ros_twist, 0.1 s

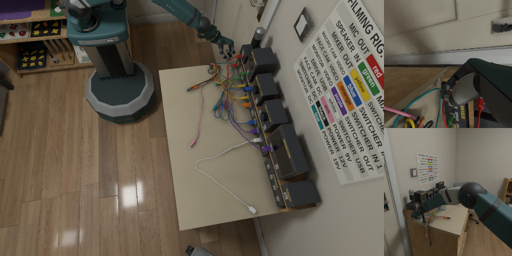R 346 714 41, 56 17 -81, -30 95 0, 0, tips 16 41 121, 17 52 122, 6 44 71. Base. Camera 1091 352 996, -37 10 -92, 17 98 4

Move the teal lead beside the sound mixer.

twist: {linear: {x: 0.000, y: 0.000, z: 0.000}, angular: {x: 0.00, y: 0.00, z: 0.00}}
gripper: {position: 0.005}
thumb: {thumb_x: 0.000, thumb_y: 0.000, thumb_z: 0.000}
index: {index_x: 0.003, index_y: 0.009, index_z: 0.000}
middle: {middle_x: 0.000, middle_y: 0.000, middle_z: -0.011}
cmd_vel: {linear: {x: 0.000, y: 0.000}, angular: {z: 0.00}}
